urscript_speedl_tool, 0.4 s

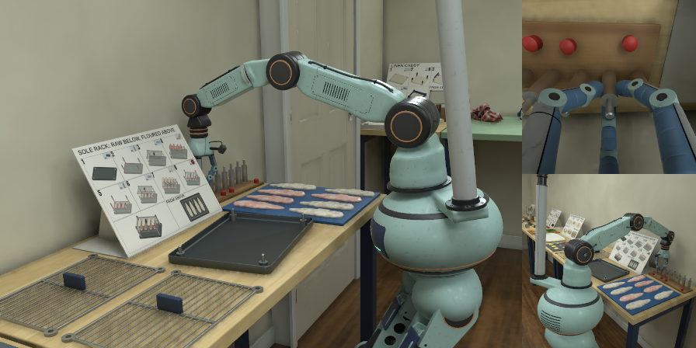R -211 431 1770, 0 100 0, -87 0 -48, 16, tips 0 -16 147, 15 8 147, -13 7 146. Base. Camera 495, -1 23 97, 100 4 0

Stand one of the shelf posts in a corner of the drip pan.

speedl(in_tool([0.001, 0.000, -0.033, 0.00, 0.00, 0.00]), a=5)
rq_move(255)
set_thumb([0.000, 0.009, -0.004])
set_index([-0.013, -0.007, -0.008])
set_middle([0.013, -0.007, -0.007])
set_base([0.000, 0.000, 0.000])
